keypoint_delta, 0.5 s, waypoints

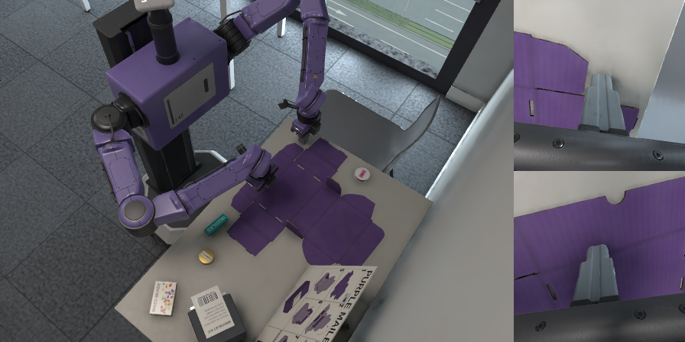R 44 1203 679, 18 96 21, 64 -28 72, 0. L 169 1206 850, 0 100 0, 66 0 75, 0. Base. Camera 1230, 1 86 52, 100 -1 0

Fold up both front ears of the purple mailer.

R500522500500500500500500500 L493513493500501499500501499 B500500500
